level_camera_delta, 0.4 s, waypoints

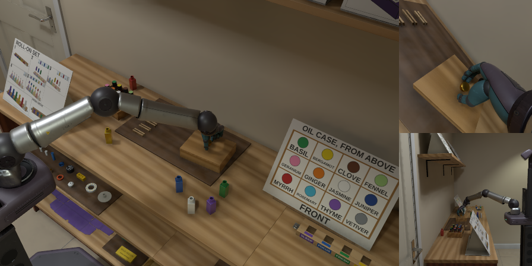R 54 1135 1200, 0 100 0, 27 0 96, 38, tips 15 20 125, 24 73 125, 6 73 125, -10 40 66, -21 39 60. Base. Camera 1207, 1 67 74, 100 -2 0

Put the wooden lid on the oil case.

R499502500500500500486t500508500i500493500m500493500r500500500l500500500 B500500500
